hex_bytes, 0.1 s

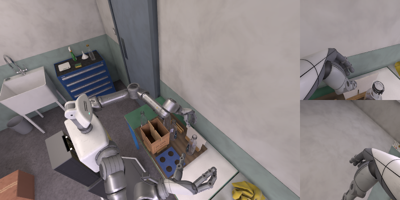R 134 557 177, 63 -1 77, 74 -27 -61, 104, tips 9 -10 133, 25 112 135, 7 113 135, -11 113 131. L 225 832 528, 26 87 -42, -84 -1 -54, 23, tips 15 -31 134, 25 -70 135, 6 -70 135, -11 -70 131. Base. Camera 1135, -6 73 68, 100 8 0

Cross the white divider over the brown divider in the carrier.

8008008008008008000008008008008008008008008008008008008007BF7B18C67F98047F6C5D800800800800800800800800800800800800800800800
